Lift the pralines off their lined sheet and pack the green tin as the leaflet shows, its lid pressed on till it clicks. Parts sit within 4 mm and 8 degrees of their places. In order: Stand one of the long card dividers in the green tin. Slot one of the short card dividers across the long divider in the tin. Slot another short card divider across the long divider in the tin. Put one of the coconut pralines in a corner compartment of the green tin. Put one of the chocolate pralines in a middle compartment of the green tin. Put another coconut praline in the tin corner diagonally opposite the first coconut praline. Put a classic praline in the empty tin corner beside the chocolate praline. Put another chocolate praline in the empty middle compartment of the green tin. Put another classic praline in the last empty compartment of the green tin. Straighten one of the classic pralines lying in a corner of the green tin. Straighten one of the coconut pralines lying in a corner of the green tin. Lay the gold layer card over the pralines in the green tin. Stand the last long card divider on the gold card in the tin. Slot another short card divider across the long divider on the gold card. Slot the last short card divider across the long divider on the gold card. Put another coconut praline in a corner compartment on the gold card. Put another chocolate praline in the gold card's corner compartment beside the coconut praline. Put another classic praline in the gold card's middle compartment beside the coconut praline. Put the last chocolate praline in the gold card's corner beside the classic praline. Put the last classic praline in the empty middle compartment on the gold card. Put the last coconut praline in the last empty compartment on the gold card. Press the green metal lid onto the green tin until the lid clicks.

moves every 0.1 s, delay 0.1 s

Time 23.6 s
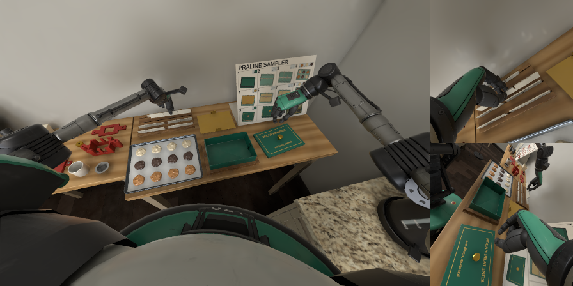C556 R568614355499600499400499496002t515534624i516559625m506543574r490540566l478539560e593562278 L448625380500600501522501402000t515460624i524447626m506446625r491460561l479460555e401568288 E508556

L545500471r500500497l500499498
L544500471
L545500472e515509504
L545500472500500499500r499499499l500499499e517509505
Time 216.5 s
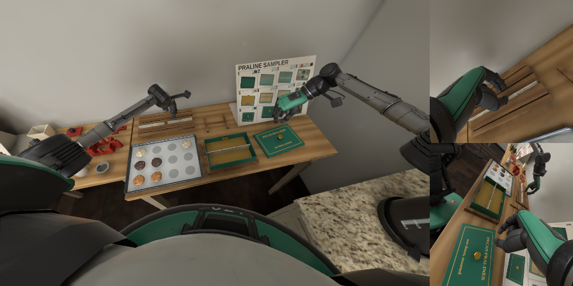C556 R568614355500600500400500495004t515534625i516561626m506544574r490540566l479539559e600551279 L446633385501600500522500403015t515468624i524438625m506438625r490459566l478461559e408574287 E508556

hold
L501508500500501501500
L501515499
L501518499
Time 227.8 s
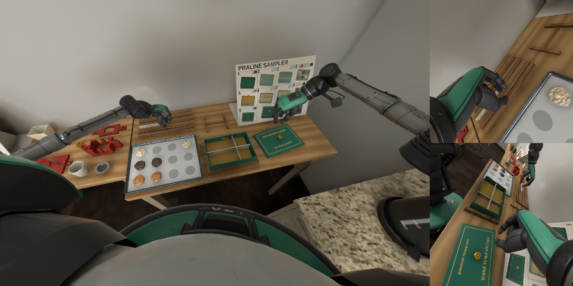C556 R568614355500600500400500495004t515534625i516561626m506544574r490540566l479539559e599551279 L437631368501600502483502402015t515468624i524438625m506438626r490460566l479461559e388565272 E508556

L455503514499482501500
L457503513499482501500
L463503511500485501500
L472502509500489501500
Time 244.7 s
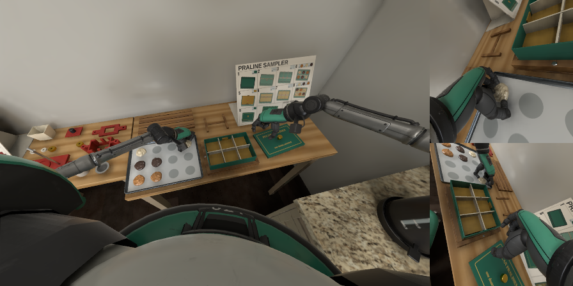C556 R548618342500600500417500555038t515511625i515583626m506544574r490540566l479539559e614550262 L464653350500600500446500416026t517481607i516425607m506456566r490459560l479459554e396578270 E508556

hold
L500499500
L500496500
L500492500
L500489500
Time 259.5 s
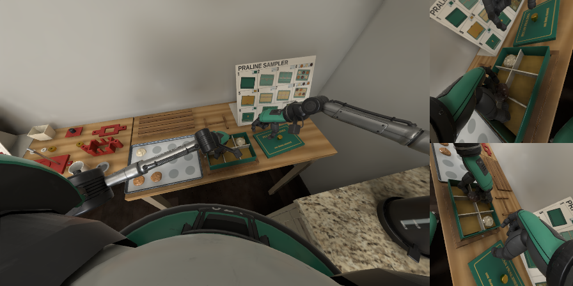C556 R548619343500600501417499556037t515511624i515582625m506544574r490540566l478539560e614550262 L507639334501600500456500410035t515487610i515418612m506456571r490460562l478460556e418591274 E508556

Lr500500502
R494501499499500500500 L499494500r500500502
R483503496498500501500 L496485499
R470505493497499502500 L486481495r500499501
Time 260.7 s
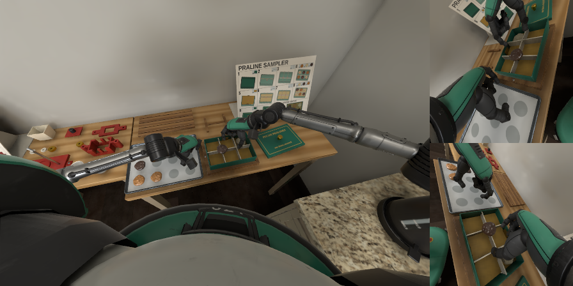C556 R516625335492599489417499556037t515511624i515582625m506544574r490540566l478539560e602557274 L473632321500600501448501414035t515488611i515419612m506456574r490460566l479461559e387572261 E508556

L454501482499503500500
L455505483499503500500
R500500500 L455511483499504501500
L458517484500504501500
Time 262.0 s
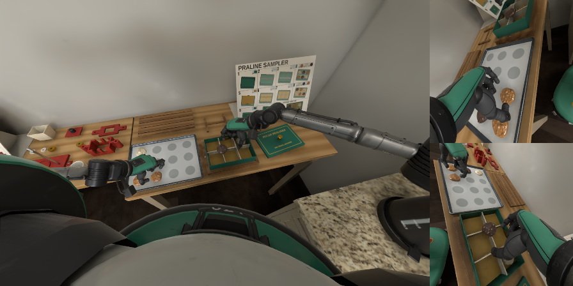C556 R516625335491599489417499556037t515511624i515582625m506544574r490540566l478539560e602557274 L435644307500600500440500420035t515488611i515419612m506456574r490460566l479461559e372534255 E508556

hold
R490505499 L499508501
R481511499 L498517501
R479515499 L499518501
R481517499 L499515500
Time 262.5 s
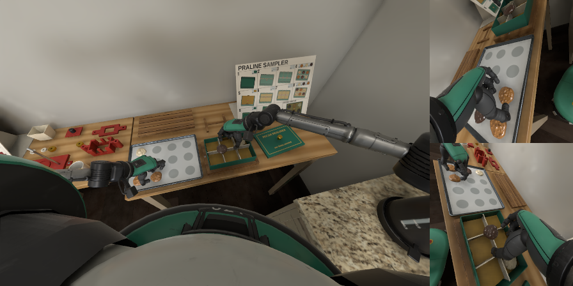C556 R512627335491599489417499556037t515511624i515582625m506544574r490540566l478539560e599558276 L435648307500600500440500420035t515488611i515419612m506456574r490460566l479461559e372538255 E508556

R487518498 L500508500501501500500
R494516498
R499510498 L500500500500500500500
hold
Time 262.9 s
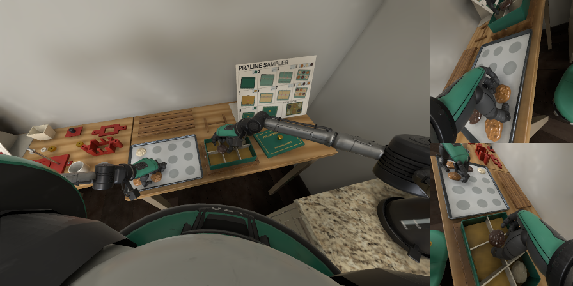C556 R506635335491599489417499556037t515511624i515582625m506544574r490540566l478539560e594563278 L435652307500600501439500421035t515488611i515419612m506456574r490460566l479461559e373542254 E508556

hold
hold
Rt500506500i500495500 L500501500t501495496i501505496
L500502500
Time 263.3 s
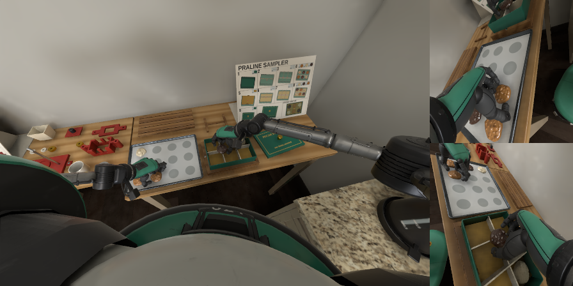C556 R506636334491599489417499556037t515511624i515582625m506544574r490540566l478539560e594563277 L435652307500600500439500421035t515488611i515419612m506456574r490460566l479461559e373542254 E508556

Ri500495500 L500502499
Rt500504500i500495500 L500501499t500496499i500503499
Ri500495500 L500502500t500495500i500505500
Rt500501500i500499500 Li501505500
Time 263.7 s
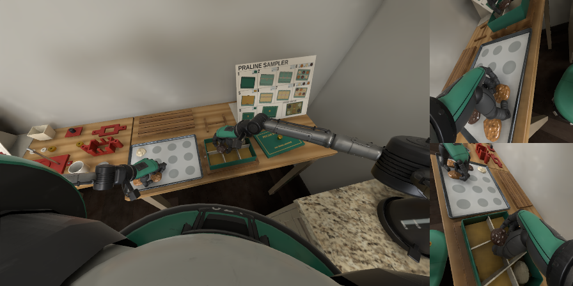C556 R506636334491599489417499556028t515516624i515576625m506544574r490540566l478539560e594563277 L435653307500600500439500421025t516481607i516425608m506456574r490460566l479461559e373543254 E508556

Rt501502500i501499500m500500498r500500498l501500498 Lt500499499i500501499
Rt501504500i501497500m500500497 Lt500497499i500502499m500500497r500500497l500500498
Rr500500498l500500497
R501498500m500500498r500501498 Li500503499m500500497r500500497l500500497
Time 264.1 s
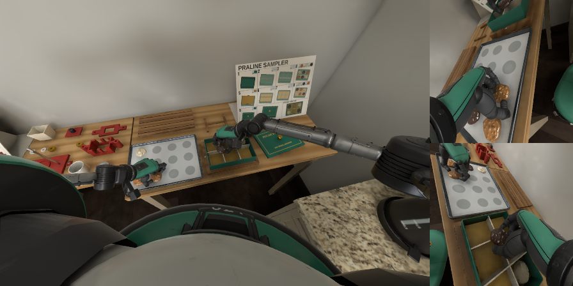C556 R506636334491599489417499556028t515517625i515576625m507544572r490540564l479539558e594563277 L435653307500600500439500421025t516481607i516426607m506456573r490460564l479461558e373543254 E508556

R504492500 Lm500500497r500500497
R509487499500501501500 Lm500500497l500500498
R523491497 L500496500
R537498494 L501492500m500500497r500499498l500499498
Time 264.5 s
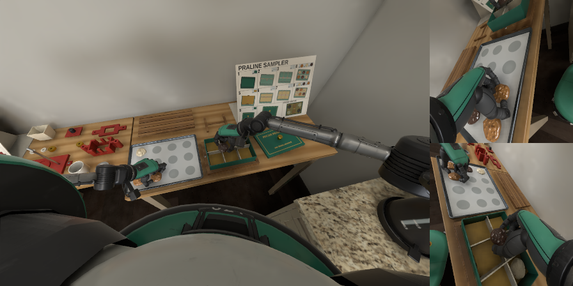C556 R509632334490599490418498557028t515517625i515576626m507544571r490541563l478539557e596562276 L435653307500600500439500421025t516481607i516426607m506456569r490460561l479461556e373543254 E508556

R545501493500500500500e526491479 L501490500
R547501493e525490478 L501489500
R539500494 L500486500
R526500496 L500485500
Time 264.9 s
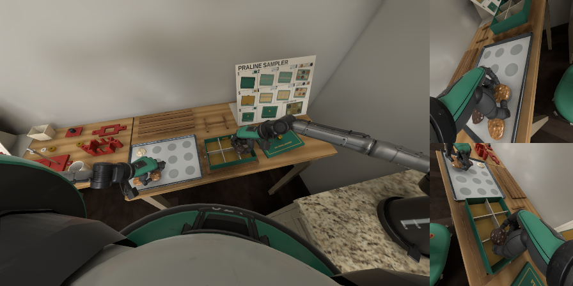C556 R529632331490599490418498557028t515517625i515576626m507544571r490541563l478539557e609558265 L435647307500600500439500420025t516481607i516426607m506456566r490459559l478460554e372538255 E508556

R513501498 L500490500
L499496500
hold
hold
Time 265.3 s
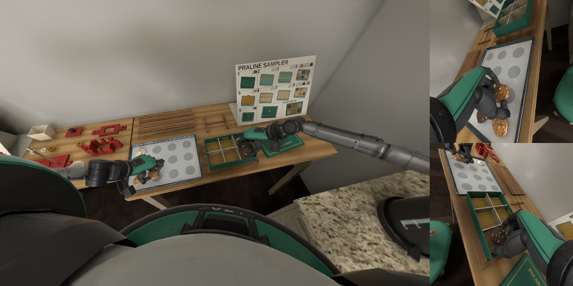C556 R533633330490599490418498557028t515517625i515576626m507544571r490541563l478539557e610557264 L435645307500600500439500420025t516481607i516426607m506456566r490459559l478460554e372535255 E508556

hold
R501505501
R501510502500500499500
R500511501
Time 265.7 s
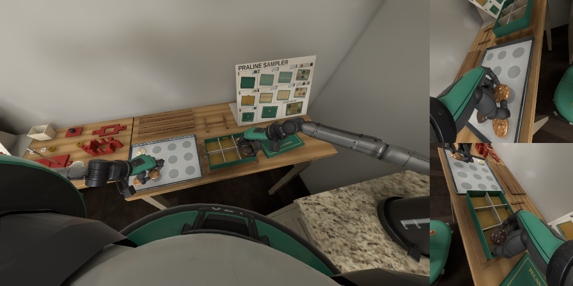C556 R533634331491599489418498557028t515517625i515576626m507544571r490541563l478539557e610558264 L435645307500600500439500421025t516481607i516426607m506456566r490459559l478460554e372535255 E508556

R499510500
hold
hold
R501500500
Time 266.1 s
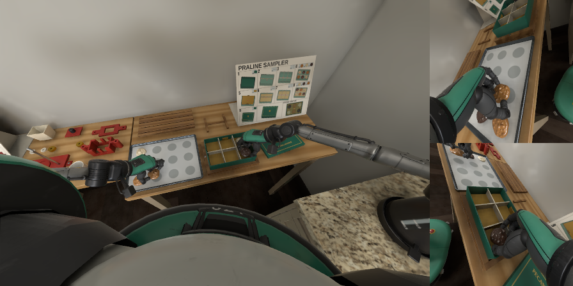C556 R533638331491599489417499556028t515517625i515576626m507544571r490541563l478539557e609560264 L435645307500600500439500421025t516481607i516426607m506456566r490459559l478460554e372535255 E508556

hold
Rt500502500i500498500 L502499500
Rt500501500i500499500 L509493503
Rt500499500i500501500 L519486507500499500500
Rt500499500i500501500 L529480512
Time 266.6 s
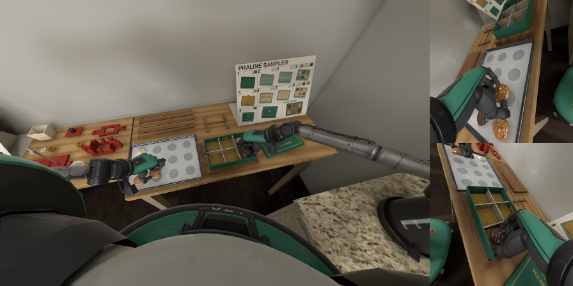C556 R533638331491599489418499557028t515517625i515577626m507544571r490541563l478539557e609560264 L438643308500600500439500420025t516481607i516426607m506456566r490459559l478460554e373535255 E508556

R500498500t500498500i500502500 L538477514
R501489501 L544478516
R503480503m500500501r500500501l500500501 L546482517500499500500e511546506
R508473507502500499500m500500502r500500502l500500502 L548489518e519554511
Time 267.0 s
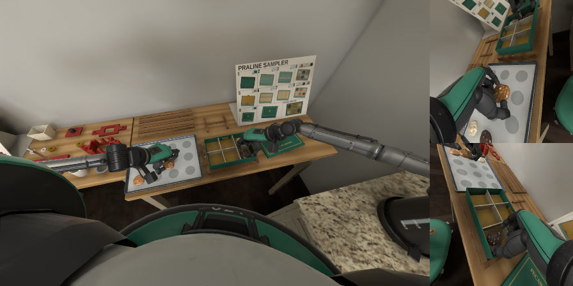C556 R533635331491599490418499557031t515515625i515579626m507544571r490541563l478539557e609559264 L455634315500600500440500420025t516481607i516426607m506456566r490459559l478460554e374545255 E508556

R515471512505500497500m500500503 L550494519e527557515
R524473518506500495500r500500502 L550497519
R529479521505500495500l501500501 L550499519501499500500t501497499i500503500r499499499
R525484519504500496500r500499501 L550500518
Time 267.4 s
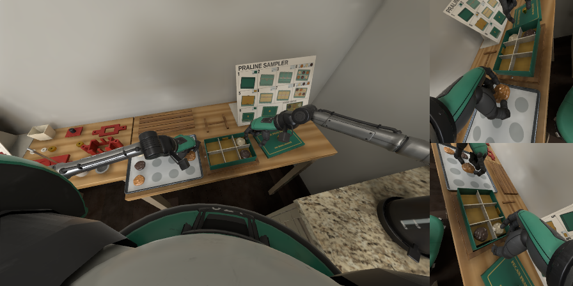C556 R542623338497600497418499557032t515515625i515579626m507544574r490541565l478539559e613553263 L476632323500600499441499419025t516481607i516426607m506456566r490459559l478460554e385569262 E508556

R518489513503500497500m500500501 L549500518
R509494507 L549500519501499500500
L547501518
R500500500 L538508514500499499500
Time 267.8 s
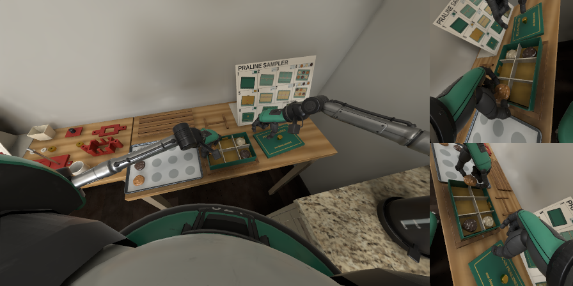C556 R548619343500600500418500557032t515515625i515579626m506544574r491540566l479539559e614551262 L498632331500600500442500419024t517481607i516426608m506456566r490458559l478459554e404585271 E508556

L526515509
L513517504
L503514501
L499508499
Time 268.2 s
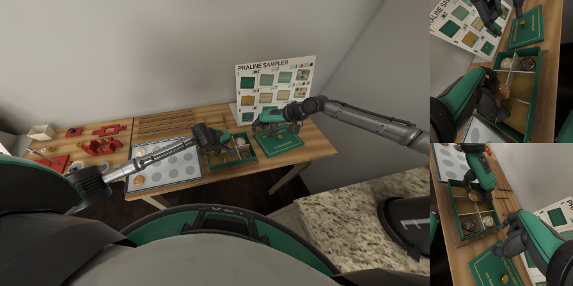C556 R548619342500600500418500557032t515515625i515579626m506544574r491540566l479539559e613551262 L508638334500600499442499418024t517481607i516426608m506456566r490458559l478459554e417590275 E508556

hold
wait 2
Rt500498500i500503500 Lt500498499
Rt500496500i500504500 Lt500499500i500501500
Lt500501500i500499500
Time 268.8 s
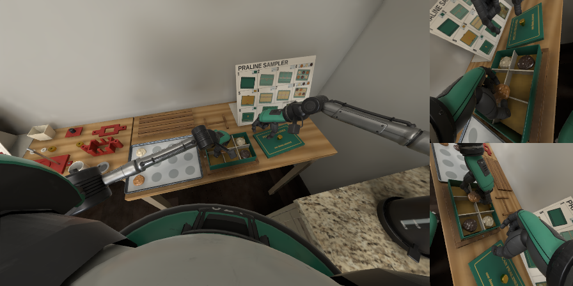C556 R548619342500600500418500557032t515514625i515579626m506544574r491540566l479539559e614551262 L508639334500600500442500418024t517481607i516426608m506456566r490458559l478459554e417590274 E508556

Lt499502500i500498500
Li500498500
Lt500503501i500497500
Lt500505504i499494504m500500501r500500501l500500501
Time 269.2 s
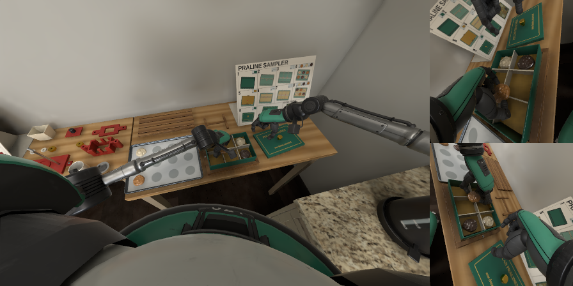C556 R548619342500600500418500557037t515511625i515583626m506544574r491540566l479539559e614551262 L508639334500600500442500418027t516482607i516424608m506456566r490458559l478459554e417590274 E508556

Lt499504504m500500504r500500502l500500502
Lt499503503i499497503m500500506l500500503
L500500500m500500505r500500502l500500502
Lm500500504r500500502l500500502
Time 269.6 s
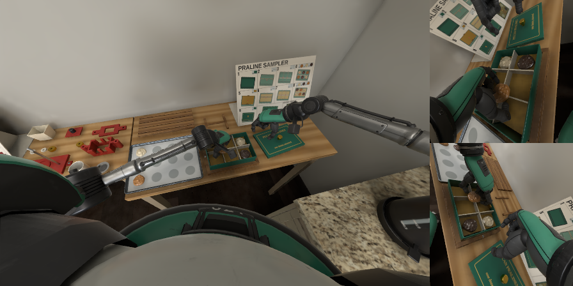C556 R548619342500600500418500557037t515511625i515583626m506544574r491540566l479539559e614551262 L508639334500600500442500418035t515487611i515418612m506457571r490458561l478460556e417590274 E508556

Lr500500502
R498500500 L499498500r500500502
R489501498499500501500 L497489500r500500502l501500501e495495504
R477504495498500502500 L491480499r500500502
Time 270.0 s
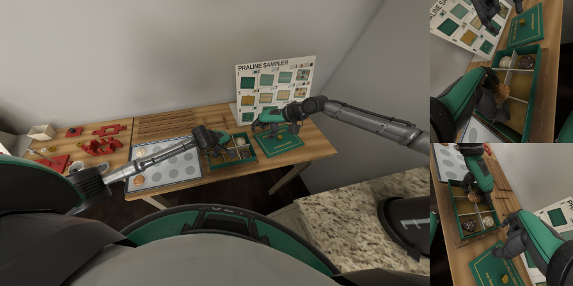C556 R548619343500600500418500557037t515511625i515583626m506544574r491540566l479539559e614551262 L507639334500600500442500418035t516487611i515418612m506457574r490458563l478460558e417590274 E508556

R463506492497500503500e489504514 L476482496500498500500
R453508490496500504500e485506518 L460489493500497500500r500501501l500501501
R449508489495500504500 L451495492500496500500r500501501
R452508489495499504500 L449498492500496500500
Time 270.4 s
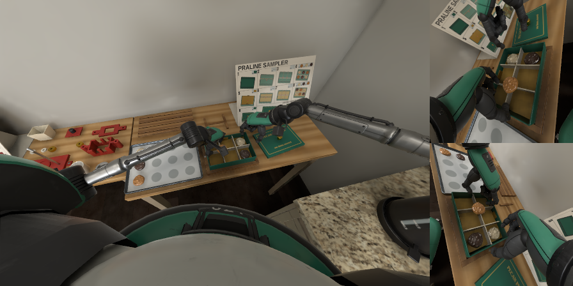C556 R533622339495600495418499557037t515511625i515583626m506544574r491540566l479539559e609553268 L497632332500600500444500417035t516487611i515418612m506457574r490459565l478460559e407586272 E508556

R462505492497500503500 L449500491499497501500l501501501
R474504495498500502500 L449500491499497501500
R487502497 L449500492500497500500l501500500
L449500492500496500500
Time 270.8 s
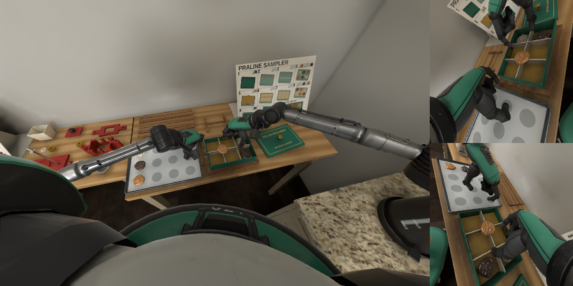C556 R516625336491599490417499556037t515511625i515583626m506544574r491540566l479539559e602557274 L475632329500600500449500414035t516487611i515418612m506457574r490459566l479461560e390574263 E508556

L449500491499496500500
L450500491499497500500
R500500500 L449501491500497501500
L449503492500496501500
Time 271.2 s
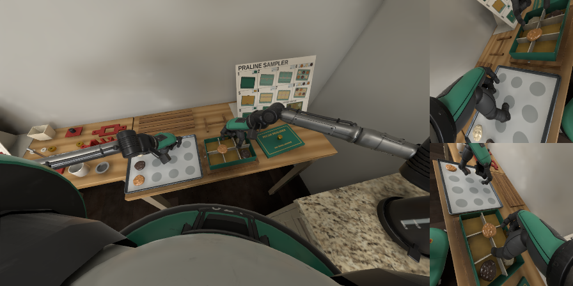C556 R515625335491599490417498556037t515511625i515583626m506544574r491540566l479539559e602557274 L450632325500600500454500411035t515487611i515418612m506457574r490459566l479461560e374547256 E508556

L451508492499496500500
L452514492499497500500
L454520492500497500500
L459523493500496500500
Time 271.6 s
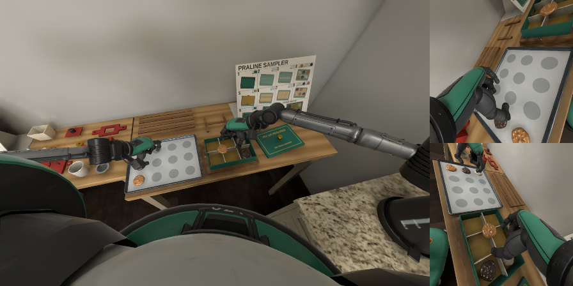C556 R515625335491599490417498556037t515511625i515583626m506544574r491540566l479539559e602557274 L431635322500600500458500409035t515487611i515418612m506457574r490459566l479461560e373532256 E508556

L469519494
L479514496500498501500
L489507498
L497502499
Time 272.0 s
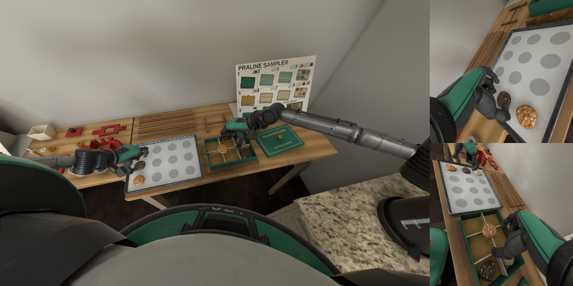C556 R515625335491599490417498556037t515511625i515583626m506544574r491540566l479539559e602557274 L417644319500600500462500407035t515487611i515418612m506457574r490459566l479461560e373530256 E508556

hold
hold
hold
R491505499 L496508502500500499500
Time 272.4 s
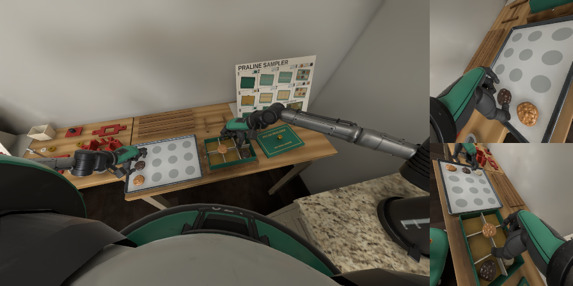C556 R515625335491599490417498556037t515511625i515583626m506544574r491540566l479539559e602557274 L416644319499600500462500407035t515487611i515418612m506457574r490459566l479461560e372530256 E508556

R483511497 L492516504
R482516496 L492518504
R484518497500501501500 L496515502
R490518497e491506504 L499509501
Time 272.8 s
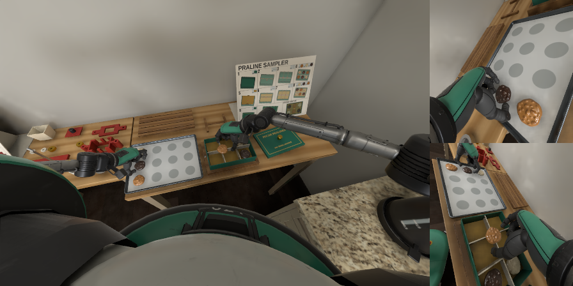C556 R509630334491599489417498556037t515511625i515583626m506544574r491540566l479539559e598560276 L413650320500600500462500407035t515487611i515418612m506457574r490459566l479461560e373536255 E508556

R496515497e494504502
R499508499
hold
hold
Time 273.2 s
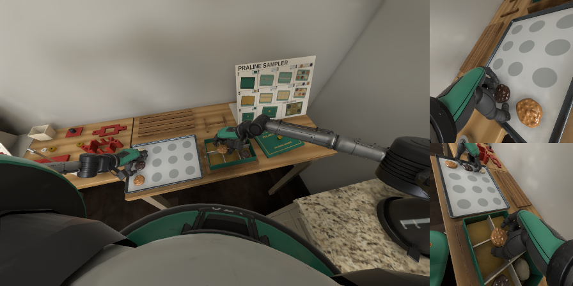C556 R507636334490599489418498557037t515511625i515583626m506544574r491540566l479539559e595563277 L413652321500600500462500407035t515488611i515419612m506457574r490459566l479461560e373538255 E508556

hold
R500500500t500506500i500495500 L500502499t501495496i501505496
Rt500510500i500490500
Rt500504500i500497500m500500499 L500502500
Ri500499500m499500500 L500501500t500496498i500503499
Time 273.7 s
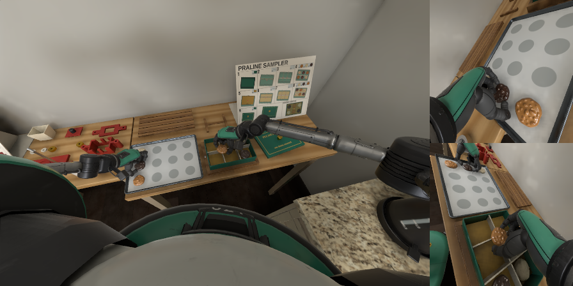C556 R507636334490599489418498557028t515517625i515577626m506544574r491540566l479539559e595563277 L413653321500600500462500407028t516483607i516423608m506457574r490459566l479461560e373539255 E508556

Rt500502499i500496499m500500499 L500501500t501495499i501505500
Rm500500498r499501498l500500499 L500502500
Rm500500497l500500498 Lt500499500i500502500
Rt500503500r500500498 Lt499497499i500502499m500500497r500500498l500500498
